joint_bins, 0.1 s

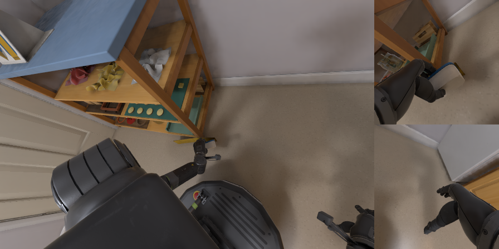R joints 3 18 -12 110 -14 -50 43, 413 -250 270, 0 0 -100, 97 -26 0, 96, tips 15 -12 123, 21 106 124, 4 106 125, -13 107 122, -28 104 102. L joints 3 12 -9 72 -66 -41 118, 306 366 126, 11 15 -98, -61 -77 -19, 40, tips 17 -19 124, 20 -74 125, 4 -73 125, -13 -71 122, -28 -69 109. Torso joints 7. Base. Head 47 45. Camera 292 60 994, 6 52 -85, 63 -68 -37

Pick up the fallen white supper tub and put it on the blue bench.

128 128 128 128 128 128 128 255 128 128 128 128 128 128 128 128 128 128 128 128 128 128 128 125 129 129 135 132 127 122 67 128 128 128 128 128 128 128 128 128 128 128 128 128 128 128 128 128 128 128 128 128
